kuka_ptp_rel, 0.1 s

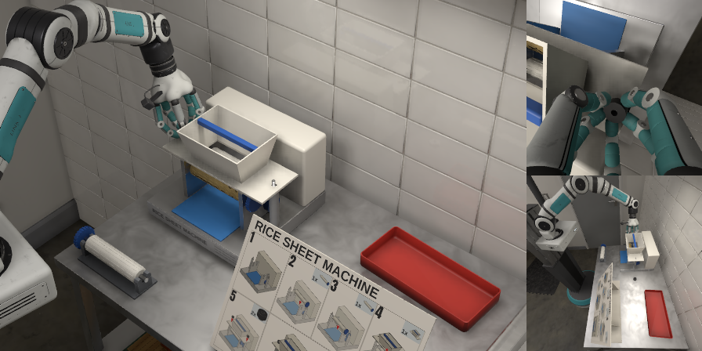R joints -27 53 69 -20 64 -26, 673 230 191, 6 -31 -95, 46 85 -25, 25, tips 0 -20 146, 22 -3 146, 6 21 146, -14 13 146, -18 -6 147. Torso joints 830. Base. Camera -195 -1189 1438, 47 60 -65, 78 -63 -3

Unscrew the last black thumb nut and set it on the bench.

PTP_REL {A1 0.12, A2 0.08, A3 -0.13, A4 0.38, A5 0.08, A6 -12.12}
GRIP(10.6)
SET_thumb({thumb_x 0.0, thumb_y 1.1, thumb_z -0.8})
SET_middle({middle_x 0.9, middle_y -0.4, middle_z 0.5})
SET_little({little_x -1.3, little_y -0.2, little_z 0.7})
SET_base({forward 0.1, left 0.2, turn_left 0.05})
